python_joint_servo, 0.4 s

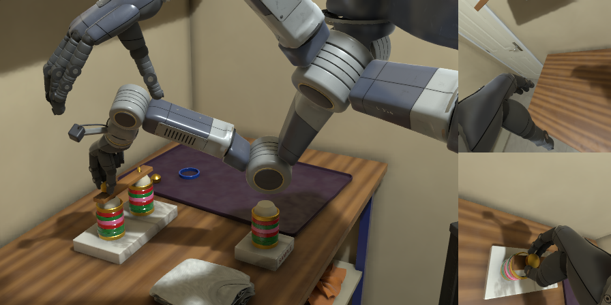R joints 49 36 -30 81 -10 -89 49, 495 -510 157, 0 1 -100, 33 -94 -1, 20, tips 16 30 124, 24 64 125, 6 66 125, -10 42 56, -22 42 51. L joints -66 95 44 75 -77 -98 -5, 513 -39 508, 0 0 -100, -100 0 0, 96, tips 15 12 123, 21 -106 124, 4 -106 125, -13 -107 122, -28 -104 102. Torso joints 710. Base. Camera 571 643 721, -27 -88 -40, -95 30 -1
right.servo_j([0.852, 0.624, -0.530, 1.418, -0.179, -1.547, 0.858])
right.gripper.move(0.020)
right.move_thumb(0.016, 0.030, 0.124)
right.move_index(0.024, 0.064, 0.125)
right.move_middle(0.006, 0.066, 0.125)
right.move_ring(-0.010, 0.042, 0.056)
right.move_little(-0.022, 0.042, 0.051)
left.servo_j([-1.144, 1.656, 0.774, 1.303, -1.340, -1.717, -0.095])
left.gripper.move(0.096)
left.move_thumb(0.015, 0.012, 0.123)
left.move_index(0.021, -0.106, 0.124)
left.move_middle(0.004, -0.106, 0.125)
left.move_ring(-0.013, -0.107, 0.122)
left.move_little(-0.028, -0.104, 0.102)
torso.move(0.710)
base.move(0.000, 0.000, 0.000)

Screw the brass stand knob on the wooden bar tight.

right.servo_j([0.569, 0.859, -0.349, 0.982, -0.393, -1.914, 1.650])
right.gripper.move(0.005)
right.move_thumb(0.016, 0.041, 0.121)
right.move_index(0.023, 0.058, 0.124)
right.move_middle(0.005, 0.059, 0.122)
right.move_ring(-0.010, 0.043, 0.055)
left.servo_j([-1.147, 1.657, 0.772, 1.307, -1.342, -1.720, -0.096])
